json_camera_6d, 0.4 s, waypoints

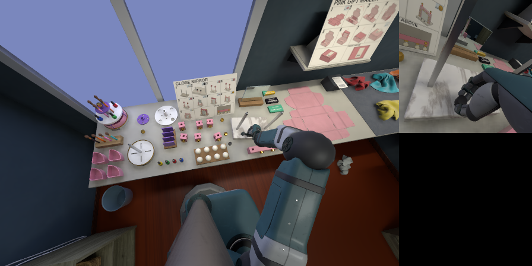R 339 4 910, -12 32 94, 52 -79 33, 17, tips 16 31 124, 24 63 125, 6 63 125. Base. Head 80 67. Camera 913, 0 -39 -92
{"arm": {"position": [0.339, 0.004, 0.910], "rotation": [-0.845, -0.530, 0.074, 0.522, -0.785, 0.333], "gripper": 0.017, "thumb": [0.016, 0.031, 0.124], "index": [0.024, 0.063, 0.125], "middle": [0.006, 0.063, 0.125]}, "base": [0.000, 0.000, 0.000], "head": [1.398, 1.169]}

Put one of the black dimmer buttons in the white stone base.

{"arm": {"position": [0.340, 0.003, 0.918], "rotation": [-0.845, -0.530, 0.071, 0.521, -0.786, 0.333], "gripper": 0.002, "thumb": [0.016, 0.044, 0.120], "index": [0.023, 0.058, 0.124], "middle": [0.006, 0.057, 0.123]}, "base": [0.000, 0.000, 0.000], "head": [1.397, 1.169]}
